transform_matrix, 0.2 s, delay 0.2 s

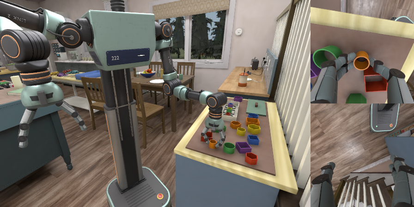R 363 -369 309, 0 0 -100, 0 100 0, 126, tips 0 -75 146, 12 74 147, -12 74 147. L 441 271 37, 0 0 -100, -87 -49 0, 29, tips 0 23 145, 12 -23 147, -12 -23 146. Base. Camera 849 -337 534, -78 51 -36, 56 83 -5
right matrix: -1.000 0.000 -0.002 0.363 0.000 1.000 0.002 -0.369 0.002 0.002 -1.000 0.309; gripper: 0.126; thumb: 0.000 -0.075 0.146; index: 0.012 0.074 0.147; middle: -0.012 0.074 0.147
left matrix: 0.490 -0.872 0.000 0.441 -0.872 -0.490 0.004 0.271 -0.004 -0.002 -1.000 0.037; gripper: 0.029; thumb: 0.000 0.023 0.145; index: 0.012 -0.023 0.147; middle: -0.012 -0.023 0.146
base: 0.000 0.000 0.000

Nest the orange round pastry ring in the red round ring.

left matrix: 0.520 -0.854 -0.001 0.440 -0.854 -0.520 -0.001 0.276 0.000 0.002 -1.000 0.077; gripper: 0.013; thumb: 0.000 0.013 0.142; index: 0.012 -0.013 0.144; middle: -0.012 -0.015 0.144
